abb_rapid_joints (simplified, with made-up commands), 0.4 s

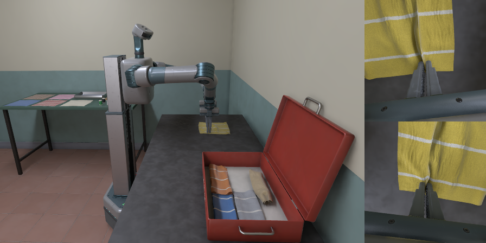R joints 98 21 -124 110 -93 58 -3, 528 -79 14, 0 1 -100, 100 0 0, 5. L joints 79 34 -98 112 -104 80 -10, 529 128 14, 0 -1 -100, -100 0 0, 6. Torso joints 675. Base. Camera 433 -1718 625, -5 95 -31, 100 5 -1
T_ROB_R: MoveAbsJ [98.4,21.0,-123.8,109.7,-92.9,57.6,-2.6], v10, fine, tool0;
T_ROB_R: g_MoveTo 4.7;
T_ROB_L: MoveAbsJ [79.3,34.0,-97.9,112.1,-103.6,79.9,-10.3], v10, fine, tool0;
T_ROB_L: g_MoveTo 5.7;
Set_torso [675.1];
Set_base [0.0,0.0,0.0];

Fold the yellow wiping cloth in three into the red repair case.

T_ROB_R: MoveAbsJ [98.9,21.1,-123.5,109.8,-92.2,57.9,-3.0], v10, fine, tool0;
T_ROB_R: g_MoveTo 6.7;
T_ROB_L: MoveAbsJ [79.8,34.0,-97.5,112.3,-102.9,80.2,-10.4], v10, fine, tool0;
T_ROB_L: g_MoveTo 0.7;
Set_base [0.1,0.0,0.0];
